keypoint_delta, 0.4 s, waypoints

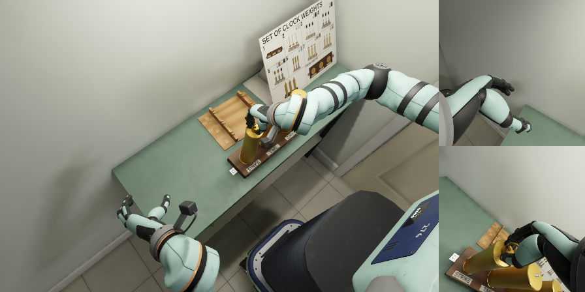R 116 623 379, 0 100 0, -54 0 84, 15, tips 14 25 104, 20 52 105, 6 53 105. L -143 545 146, -7 64 77, 100 0 9, 66, tips 13 0 105, 20 -79 106, 5 -79 105. Base. Camera 866, 2 89 46, 100 -2 0

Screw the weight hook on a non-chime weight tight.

R502500501527500521472500480t499495500i500508500m500506500 L501499501496501499505501500t500500500i500500500m500500500 B500500500
